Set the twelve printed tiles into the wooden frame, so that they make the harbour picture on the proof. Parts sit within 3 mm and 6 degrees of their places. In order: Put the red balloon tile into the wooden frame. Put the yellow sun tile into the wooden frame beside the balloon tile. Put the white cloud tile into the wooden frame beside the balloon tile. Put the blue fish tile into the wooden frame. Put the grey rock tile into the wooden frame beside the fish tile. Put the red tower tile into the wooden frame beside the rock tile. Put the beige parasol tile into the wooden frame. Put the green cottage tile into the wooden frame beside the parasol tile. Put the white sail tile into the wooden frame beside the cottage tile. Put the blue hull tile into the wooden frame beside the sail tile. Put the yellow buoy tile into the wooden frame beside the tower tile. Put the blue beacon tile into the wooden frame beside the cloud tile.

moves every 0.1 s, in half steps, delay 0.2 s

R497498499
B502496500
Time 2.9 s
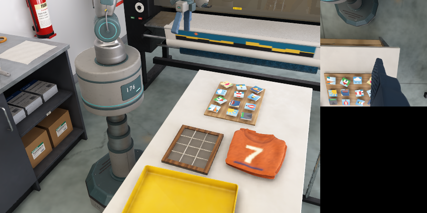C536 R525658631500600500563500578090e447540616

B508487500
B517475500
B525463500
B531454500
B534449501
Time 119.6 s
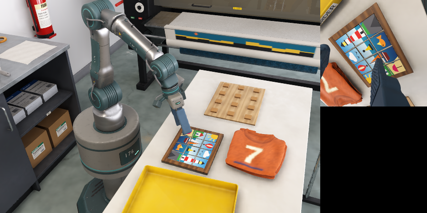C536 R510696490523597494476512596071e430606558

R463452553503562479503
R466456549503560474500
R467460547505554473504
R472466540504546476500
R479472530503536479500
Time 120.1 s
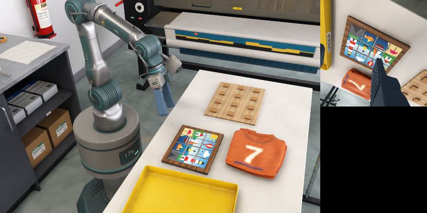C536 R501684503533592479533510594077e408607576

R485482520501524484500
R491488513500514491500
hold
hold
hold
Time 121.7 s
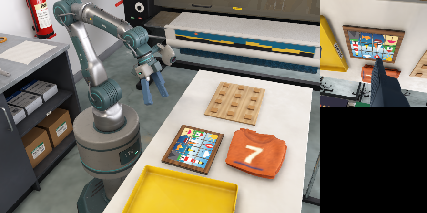C536 R496678510540587470559500581081e394612586

hold
hold
hold
hold
hold
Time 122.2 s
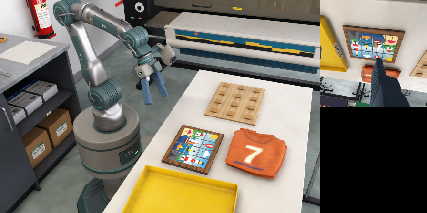C536 R496678510540587470559500581081e394612586

done
